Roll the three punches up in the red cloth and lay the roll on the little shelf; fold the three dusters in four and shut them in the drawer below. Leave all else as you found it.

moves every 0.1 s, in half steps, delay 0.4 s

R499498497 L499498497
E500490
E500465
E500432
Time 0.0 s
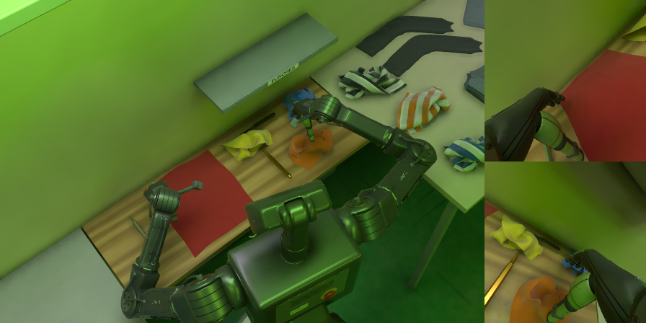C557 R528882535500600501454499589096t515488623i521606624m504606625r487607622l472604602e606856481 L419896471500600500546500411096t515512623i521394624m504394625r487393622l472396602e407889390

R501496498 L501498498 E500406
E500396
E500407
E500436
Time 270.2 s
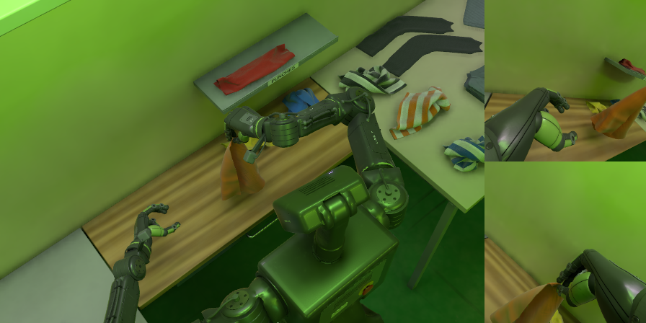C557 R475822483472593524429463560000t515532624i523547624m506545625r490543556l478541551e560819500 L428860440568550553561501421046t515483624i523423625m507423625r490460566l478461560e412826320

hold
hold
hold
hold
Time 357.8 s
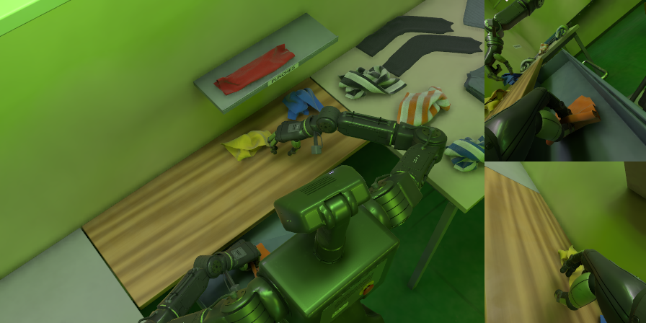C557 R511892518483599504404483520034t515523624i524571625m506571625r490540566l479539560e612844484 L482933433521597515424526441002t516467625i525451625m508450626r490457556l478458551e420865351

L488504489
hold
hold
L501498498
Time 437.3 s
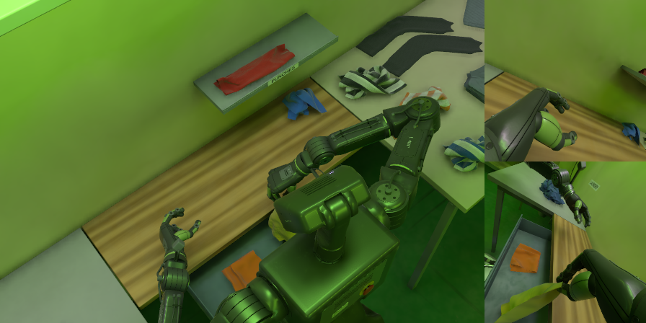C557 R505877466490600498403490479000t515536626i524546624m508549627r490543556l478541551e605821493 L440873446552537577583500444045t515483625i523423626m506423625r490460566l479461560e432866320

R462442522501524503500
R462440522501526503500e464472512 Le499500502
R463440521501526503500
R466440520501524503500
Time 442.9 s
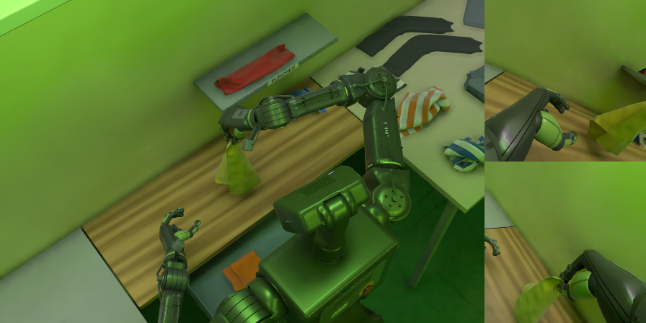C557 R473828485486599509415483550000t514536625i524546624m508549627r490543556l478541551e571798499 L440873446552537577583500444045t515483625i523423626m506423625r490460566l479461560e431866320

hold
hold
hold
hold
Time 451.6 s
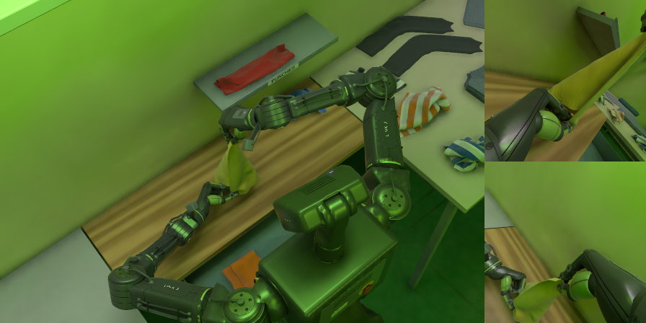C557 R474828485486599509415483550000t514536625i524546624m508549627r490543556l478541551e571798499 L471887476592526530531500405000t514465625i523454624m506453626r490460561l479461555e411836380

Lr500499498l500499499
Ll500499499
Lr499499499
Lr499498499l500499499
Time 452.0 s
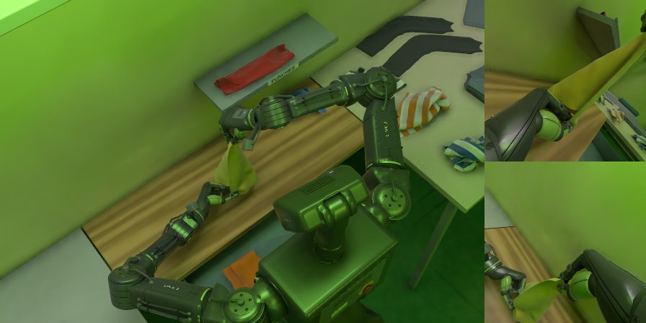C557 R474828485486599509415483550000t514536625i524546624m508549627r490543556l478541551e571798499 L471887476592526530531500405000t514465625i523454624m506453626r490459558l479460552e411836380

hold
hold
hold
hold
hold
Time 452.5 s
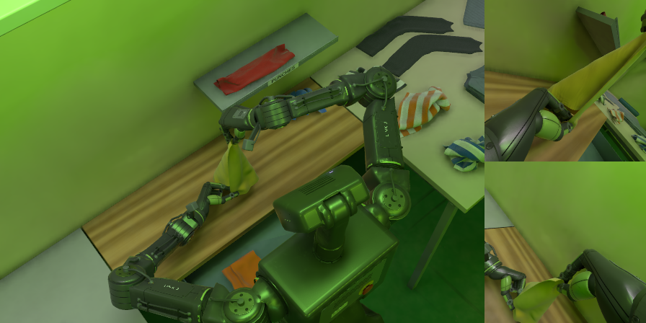C557 R474828485486599509415483550000t514536625i524546624m508549627r490543556l478541551e571798499 L471887476592526530531500405000t514465625i523454624m506453626r490457556l478458551e411836380

hold
hold
R500500500496500503500 L489498491499494502500
R497504501491500504500 L476496486497486505500
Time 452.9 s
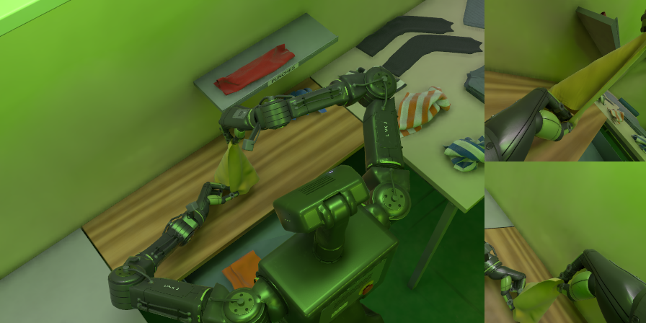C557 R474828485486599509415483550000t514536625i524546624m508549627r490543556l478541551e571798499 L471887476592526530531500405000t514465625i523454624m506453626r490457556l478458551e411836380

R497508498487502507500 L464496478497480510500
R497508496486502508500 L462494474495478513500
R499508497486502508500 L465492473493478512500
R499508497487502507500 L473490475495482509500
R499506497489502508500 L474492476497484510500
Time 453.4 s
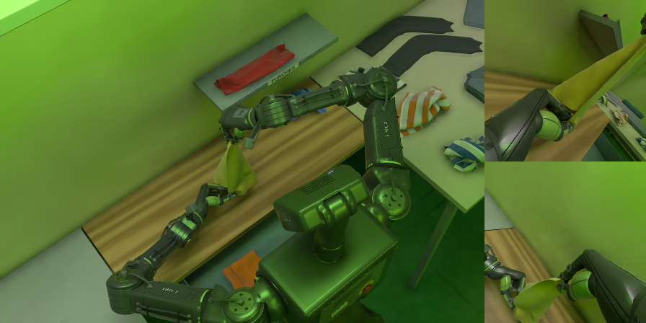C557 R473829485484599505415484551000t514536625i524546624m508549627r490543556l478541551e572800499 L468886475589529535537500407000t514465625i523454624m506453626r490457556l478458551e410839372

R499508497486502508500 L468488475496480511500
R499510497483502509500 L459484470495472513500
R500512496482502511500 L457482467494468515500
R501514494482502511500 L458480465493468517500
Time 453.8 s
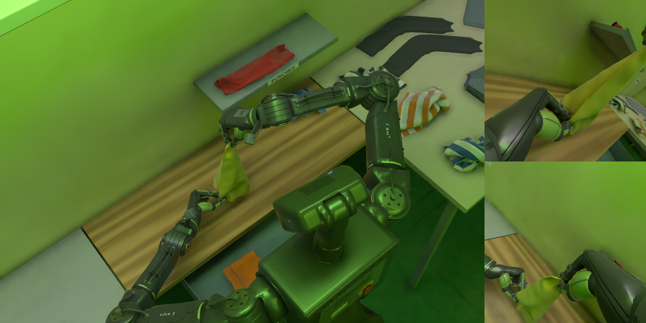C557 R472831485478598495417484553000t514536625i524546624m508549627r490543556l478541551e574804500 L460886470580538546550500413000t514465625i523454624m506453626r490457556l478458551e413853355

R501514494481504510500 L461476467493470517500
R500512496481504510500 L464474470493470517500
R499512493481502510500 L467472470494470515500
R502514492480502512500e522516498 L471470470494470515500
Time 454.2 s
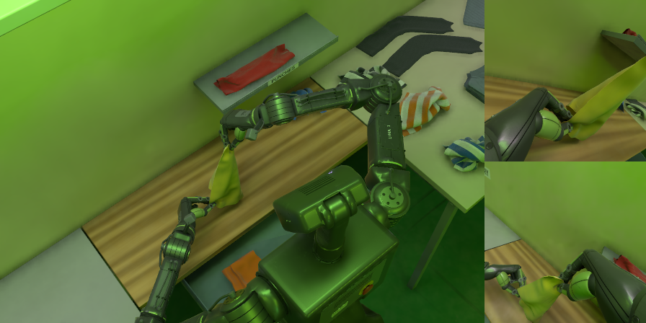C557 R471834484471594484419485556000t514536625i524546624m508549627r490543556l478541551e578809500 L451884464565549558566502425000t514465625i523454624m506453626r490457556l478458551e421864342

R502514492480502512500e520514497 L473468471493478517500
R503514490482504511500e517520498 L475466472490490517500
R503514490482504511500 L474464474486504517500
R503512490481502510500 L474464474484516516500
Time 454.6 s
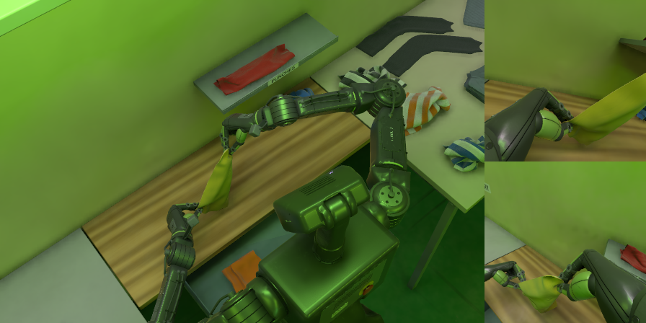C557 R471837482464589471421487560000t514536625i524546624m508549627r490543556l478541551e581813500 L442879457544559568581507441000t514465625i523454624m506454625r490457556l478458551e425867336

R504514489481502510500 L476464473481520517500
R503514486480502512500 L479460472481522517500
R505514487481502513500 L482458474482522515500
R508514486482502511500 L484458475482522515500
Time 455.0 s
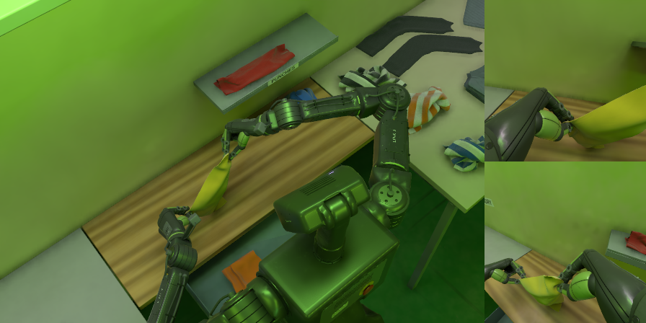C557 R471840480456581461423490563000t514536625i524546624m508549627r490543556l478541551e585817500 L435872451533570564582513444000t514465625i523454624m506454625r490457556l478458551e419858334

R507514483481502510500 L487458474481520517500
R506514485481504510500 L489458475481520517500
R506514485481504510500 L492458477481522517500
R507514483481502510500 L495456476481522517500
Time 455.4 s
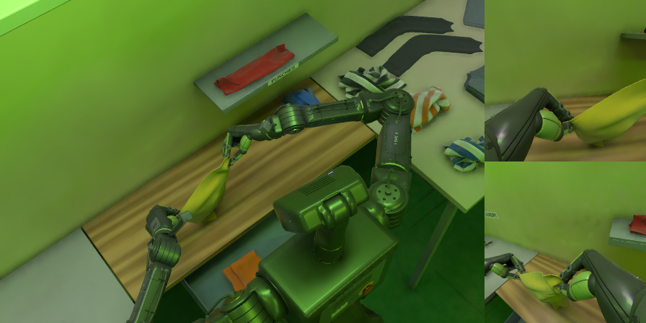C557 R471843477450571450425493566000t514536625i524546624m508549627r490543556l478541551e589822499 L430865445532581548570513430000t514465625i523454624m506454625r490457556l478458551e413844331

R509512484482502511500 L500456479482520515500
R508512486485502510500 L504460481484518512500
R508510486487502507500 L505468482487514511500
R508506486490502506500 L507476483491510508500
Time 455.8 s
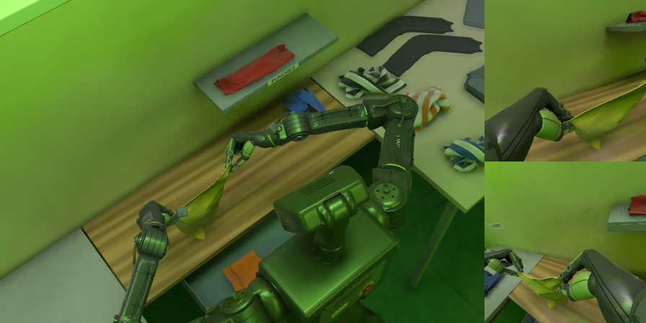C557 R472846474444559442427497568000t514536625i524546624m508549627r490543556l478541551e592827497 L428857439528591531557511419000t514465625i523454624m506454625r490457556l478458551e410837333

R506502490 L507484488494506506500
R503500495497500501500
L501498498498502499500
hold
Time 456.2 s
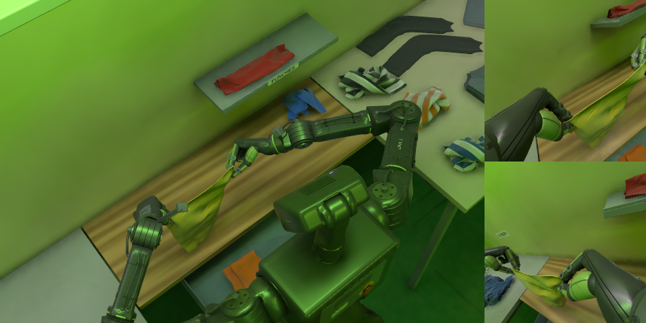C557 R473848471440549437428500569000t514536625i524546624m508549627r490543556l478541551e595831496 L428850435522596518546506412000t514465625i523454624m506454625r490457556l478458551e408833336

L500498500500500500500
R503498499
hold
hold
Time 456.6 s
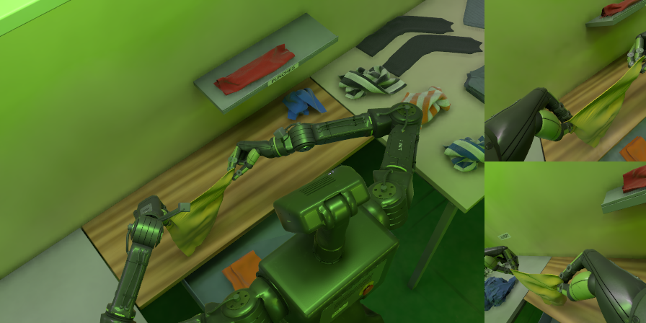C557 R473849470439547436428501569000t514536625i524546624m508549627r490543556l478541551e595832496 L428849434521596516544505410000t514465625i523454624m506454625r490457556l478458551e408833336

hold
hold
hold
hold
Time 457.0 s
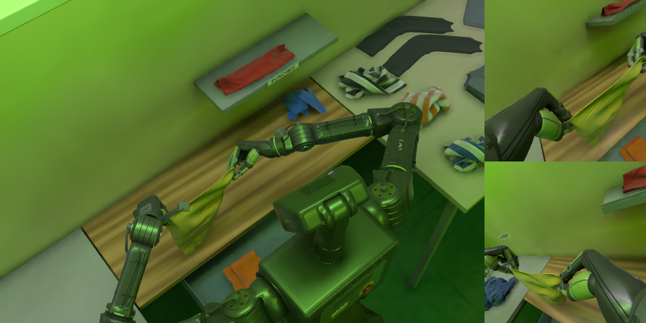C557 R473849470439547436428501569000t514536625i524546624m508549627r490543556l478541551e595831496 L428848434521596516544505410000t514465625i523454624m506454625r490457556l478458551e408833337

hold
hold
hold
R505496496507500495500 L506498494497500501500
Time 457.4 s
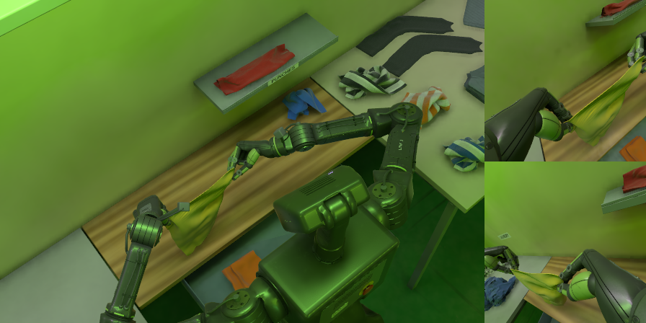C557 R473849470439547436428501569000t514536625i524546624m508549627r490543556l478541551e595831496 L428849434521596516544505410000t514465625i523454624m506454625r490457556l478458551e408833337

R506496490513500489500 L509498492
R510492483517498482500 L512496486495498502500
R511492481520498477500 L513496485492498502500
R512492479521498475500e474464513 L514498483489500503500
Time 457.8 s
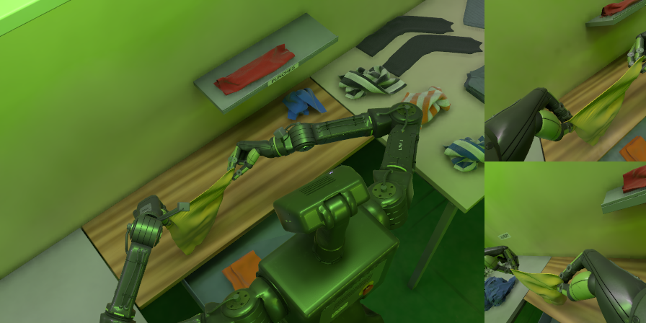C557 R474849470440549437428501569000t514536625i524546624m508549627r490543556l478541551e595831496 L428849433521597515544504410000t514465625i523454624m506454625r490457556l478458551e408833337

R509494480521498475500 L513498485489500503500
R511494481523496476500 L515498486490498501500
R512494479523496476500 L516498484490498501500
R512494479523498476500 L514498483490498501500
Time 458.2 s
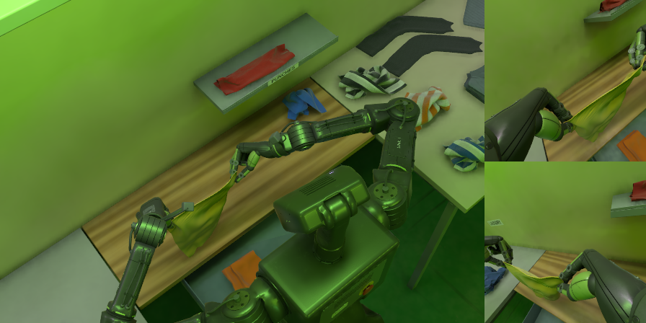C557 R476848466449566445428502569000t514536625i524546624m508549627r490543556l478541551e591826498 L431848430519598510545500411000t514465625i523454624m506454625r490457556l478458551e407832338

R510494478523498476500 L514498483489500503500
R509494480523498476500 L516498484489500503500
R509494480521498475500 L515498486492498502500
R510494483520498477500 L512496486492498502500
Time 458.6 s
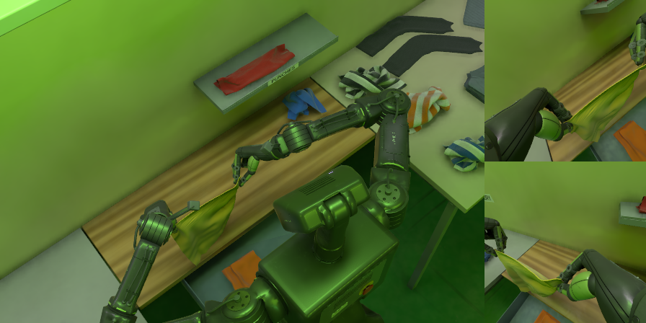C557 R478848463463582456427504568000t514536625i524546624m508550627r490543556l478541551e583819500 L433849427518598503546494412000t514465625i523454624m506454625r490457556l478458551e407831340

R509494484518498480500 L512496486492500502500
R508496486513498485500 L510498490495500502500
R506498490510500490500 L508498493496500500500
R505498496506500494500
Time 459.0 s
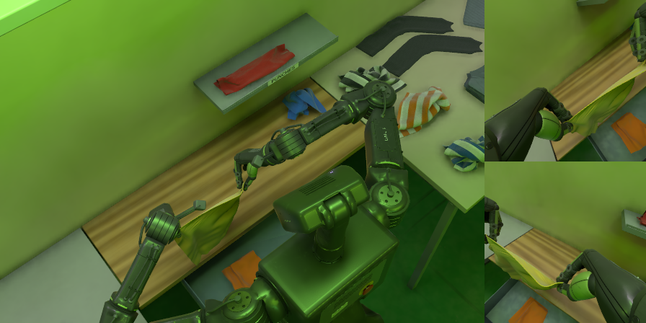C557 R480848459480593469427506568000t514536625i524546624m508550627r490543556l478541551e571812501 L436848424517599496547489413000t514465625i523454624m506454625r490457556l478458551e406830343

hold
hold
hold
hold
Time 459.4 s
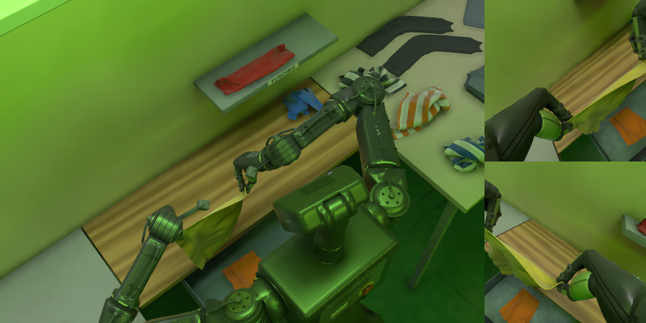C557 R482848458488596477427507568000t514536625i524546624m508550627r490543556l478541551e565808500 L437848422516598493547486413000t514465625i523454624m506453625r490457556l478458551e406830344

hold
hold
hold
hold
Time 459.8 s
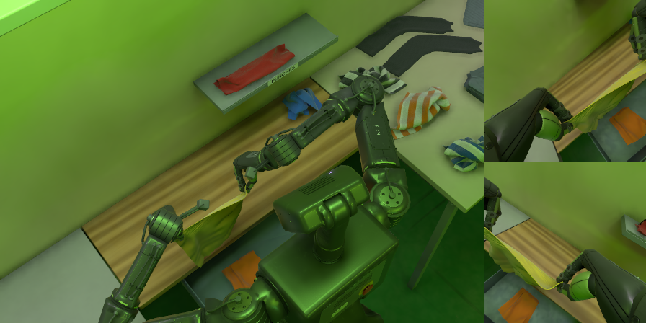C557 R482848458488596477427507568000t514536625i524546624m508550627r490543556l478541551e565808500 L437848422516598493547486413000t514465625i523454624m506453625r490457556l478458551e406830344

hold
hold
hold
hold
